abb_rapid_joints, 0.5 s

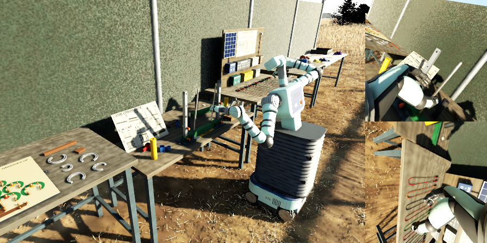R joints 103 140 -65 127 117 -93 3, 352 -536 350, -3 -72 -69, 89 30 -35, 52, tips 13 7 105, 20 72 106, 5 72 105. L joints -9 38 74 125 102 -68 85, 370 541 312, 83 -52 -19, -54 -84 -5, 33, tips 12 -16 104, 20 -62 106, 5 -62 105. Torso joints 125. Base. Camera -520 1794 883, 63 -66 -41, -72 -69 -2
T_ROB_R: MoveAbsJ [103.1,140.4,-65.5,126.7,117.2,-92.7,3.1], vmax, fine, tool0;
T_ROB_R: g_MoveTo 52.4;
T_ROB_R: Set_thumb [12.5,7.1,104.6];
T_ROB_R: Set_index [19.7,71.7,105.6];
T_ROB_R: Set_middle [5.0,72.5,105.4];
T_ROB_L: MoveAbsJ [-9.0,38.1,73.5,125.3,101.8,-68.4,84.7], vmax, fine, tool0;
T_ROB_L: g_MoveTo 33.0;
T_ROB_L: Set_thumb [12.3,-16.3,104.5];
T_ROB_L: Set_index [20.1,-61.7,105.6];
T_ROB_L: Set_middle [4.9,-62.0,105.4];
Set_torso [125.3];
Set_base [0.0,0.0,0.0];

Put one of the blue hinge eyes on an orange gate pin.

T_ROB_R: MoveAbsJ [103.1,140.5,-65.2,126.9,117.4,-93.0,3.3], vmax, fine, tool0;
T_ROB_R: Set_thumb [12.6,6.8,104.6];
T_ROB_R: Set_index [19.7,71.6,105.6];
T_ROB_L: MoveAbsJ [-8.9,37.9,73.5,125.0,102.0,-68.4,84.2], vmax, fine, tool0;
T_ROB_L: g_MoveTo 33.3;
T_ROB_L: Set_thumb [12.2,-15.9,104.4];
T_ROB_L: Set_index [20.1,-60.9,105.5];
T_ROB_L: Set_middle [4.9,-62.1,105.4];
Set_base [-2.8,18.0,0.0];
